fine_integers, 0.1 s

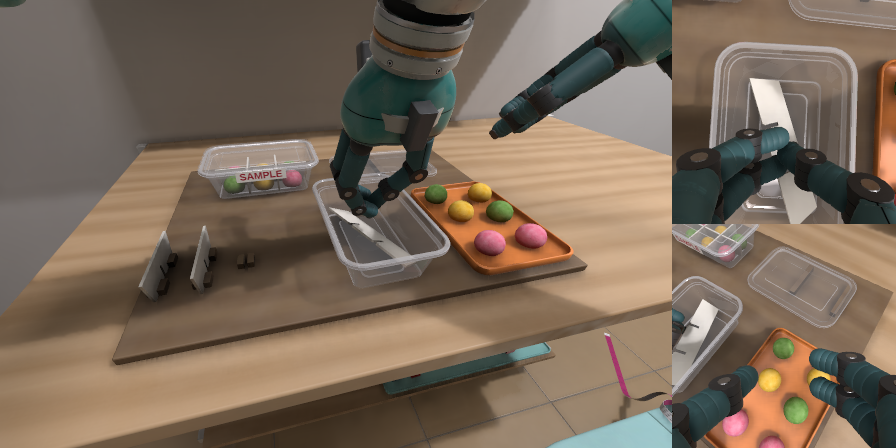R 452 -291 144, 52 36 -78, 57 -82 1, 37, tips 0 -27 146, 12 26 147, -12 26 147. L 441 -127 72, 32 0 -95, 0 -100 0, 0, tips 0 4 144, 12 -5 145, -12 -5 145. Base. Head -14 36. Camera 192 -22 233, 78 -20 -59, -25 -97 0
45235,-29109,14383,-26616,-8403,-9463,3660,0,-2746,14583,1152,2625,14661,-1152,2625,14661,44103,-12672,7238,30955,-2,5120,0,0,395,14363,1151,-459,14485,-1151,-462,14486,0,0,0,-2492,6298

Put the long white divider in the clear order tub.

45232,-29104,14355,-26615,-8403,-9464,3676,0,-2729,14602,1152,2692,14632,-1151,2692,14632,44021,-12749,7234,30999,409,4976,0,0,345,14213,1152,-460,14436,-1151,-462,14436,-18,2,0,-2497,6272
